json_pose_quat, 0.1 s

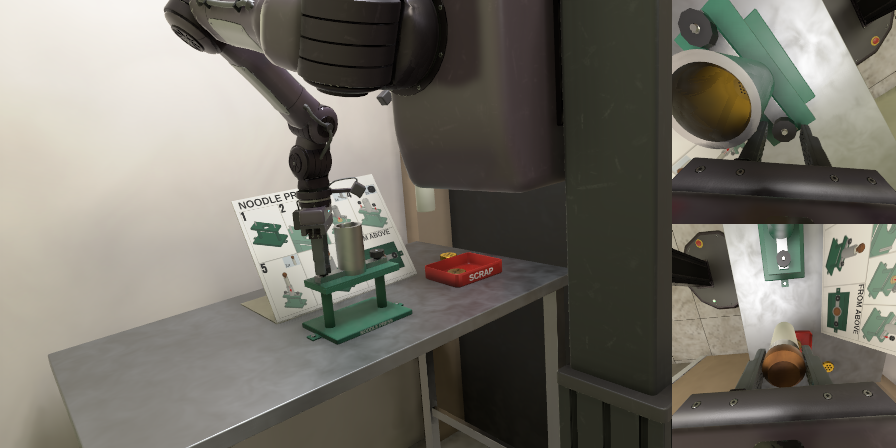R 465 -243 312, 0 1 -100, 100 1 0, 45. L 475 42 144, 1 0 -100, -74 67 0, 42. Base. Camera -367 558 421, 82 -54 -20, -57 -81 -11
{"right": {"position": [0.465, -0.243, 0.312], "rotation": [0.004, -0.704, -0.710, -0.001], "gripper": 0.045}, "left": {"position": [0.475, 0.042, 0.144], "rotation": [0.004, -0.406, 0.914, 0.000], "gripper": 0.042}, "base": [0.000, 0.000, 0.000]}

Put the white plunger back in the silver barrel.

{"right": {"position": [0.465, -0.242, 0.312], "rotation": [0.001, -0.704, -0.710, 0.000], "gripper": 0.030}, "left": {"position": [0.474, 0.042, 0.166], "rotation": [0.004, -0.411, 0.912, 0.000]}}
